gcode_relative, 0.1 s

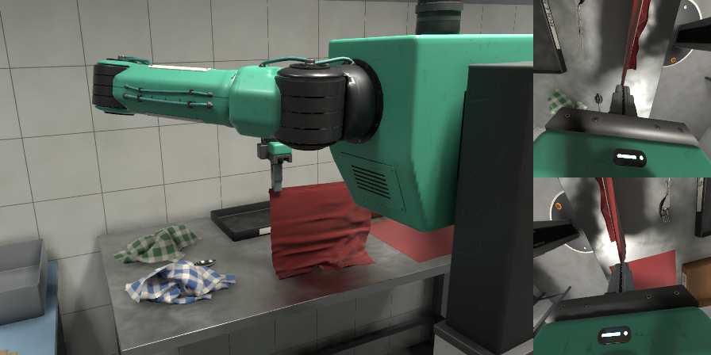R 386 -163 236, -1 0 -100, 98 -21 -1, 2. L 443 95 236, 0 0 -100, -98 21 0, 2. Base. Camera -508 642 567, 85 -46 -27, -48 -87 -3

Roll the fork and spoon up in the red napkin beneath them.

T1 G91 G1 X8.4 Y-1.3 Z-9.4 A-0.1 B0.5 C0.0 S3.4
T2 G91 G1 X9.5 Y-1.3 Z-9.0 A0.2 B0.9 C-0.1 S3.5
